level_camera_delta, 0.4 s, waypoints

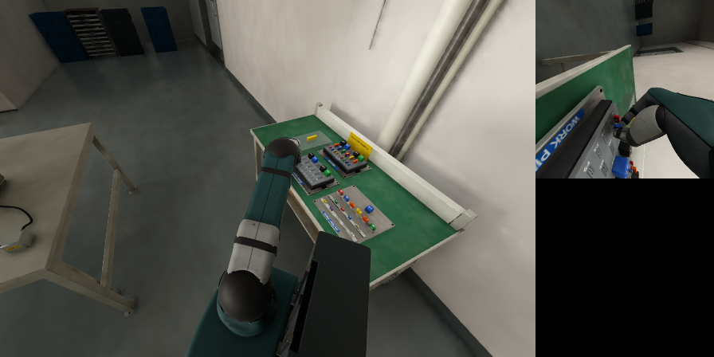R 176 745 862, 58 75 32, -40 -8 91, 0, tips 15 38 124, 16 53 126, 6 45 62. Base. Head -68 46. Camera 1618, 0 72 69, 100 0 0

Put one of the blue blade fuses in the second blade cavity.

R500503500500500500500t501508498i501491497m500500500 E501500
